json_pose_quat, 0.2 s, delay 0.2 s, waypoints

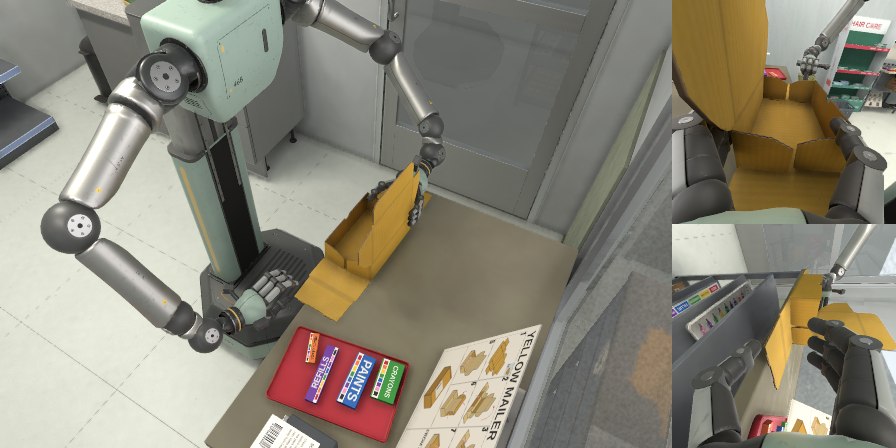R 409 -312 873, 25 93 -28, 3 28 96, 54, tips 0 -36 145, 23 35 146, 0 36 147, -23 35 146. L 523 37 912, -6 -100 -7, -100 6 2, 110, tips 0 64 145, 23 -63 146, 0 -63 146, -23 -63 147. Base. Camera 887 -810 1934, -35 54 -77, 86 52 -3
{"right": {"position": [0.409, -0.312, 0.873], "rotation": [0.095, 0.087, 0.794, 0.594], "gripper": 0.054, "thumb": [0.000, -0.036, 0.145], "index": [0.023, 0.035, 0.146], "middle": [0.000, 0.036, 0.147], "ring": [-0.023, 0.035, 0.146]}, "left": {"position": [0.523, 0.037, 0.912], "rotation": [0.502, 0.505, -0.527, 0.464], "gripper": 0.110, "thumb": [0.000, 0.064, 0.145], "index": [0.023, -0.063, 0.146], "middle": [0.000, -0.063, 0.146], "ring": [-0.023, -0.063, 0.147]}, "base": [0.000, 0.000, 0.000]}

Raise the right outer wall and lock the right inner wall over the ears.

{"right": {"position": [0.399, -0.347, 0.832], "rotation": [0.145, 0.157, 0.723, 0.657], "gripper": 0.055, "thumb": [0.000, -0.037, 0.145], "index": [0.023, 0.035, 0.147], "ring": [-0.023, 0.036, 0.146]}, "left": {"position": [0.522, 0.037, 0.905], "rotation": [0.496, 0.500, -0.531, 0.471], "gripper": 0.108, "thumb": [0.000, 0.063, 0.145], "index": [0.023, -0.063, 0.147], "middle": [0.000, -0.062, 0.147], "ring": [-0.023, -0.059, 0.148]}}
